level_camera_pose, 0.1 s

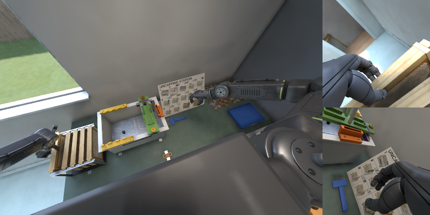R 218 566 398, 0 100 0, -81 0 58, 24, tips 13 21 104, 20 57 105, 5 57 105, -9 34 56, -18 33 50. L -622 664 127, 0 100 0, 94 0 33, 21, tips 13 -24 104, 20 -58 105, 5 -58 105, -8 -35 48, -18 -34 43. Base. Head -19 57. Camera 862, 0 84 54, 100 0 0
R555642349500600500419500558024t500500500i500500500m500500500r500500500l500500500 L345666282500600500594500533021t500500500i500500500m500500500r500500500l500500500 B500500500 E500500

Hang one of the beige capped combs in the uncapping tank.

R555642349500600500419500558023r500500499 L345665282500600500594500533006t503475490i498513496m500513495
